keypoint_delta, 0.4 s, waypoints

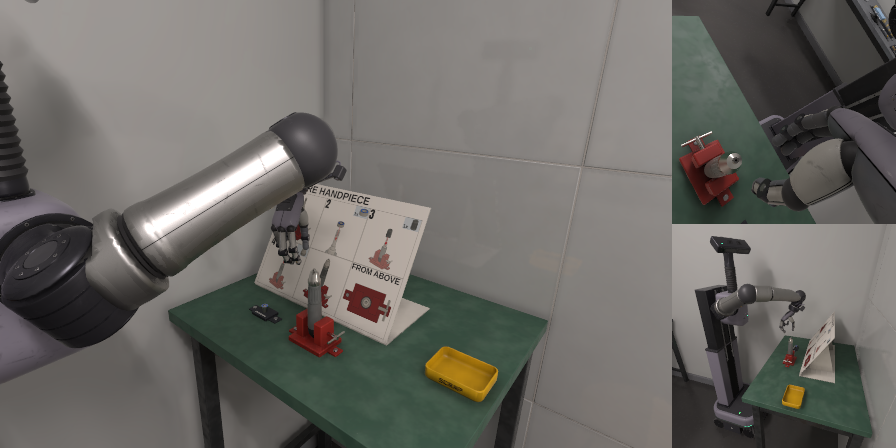R -67 303 718, 18 97 15, -36 21 -91, 36, tips 13 15 104, 20 64 105, 5 64 105, -9 34 55. Camera 509, 0 32 95, 100 -1 0

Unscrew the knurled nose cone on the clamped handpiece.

R549517521489519446426496484t500499500i500500500m500501500r500500501
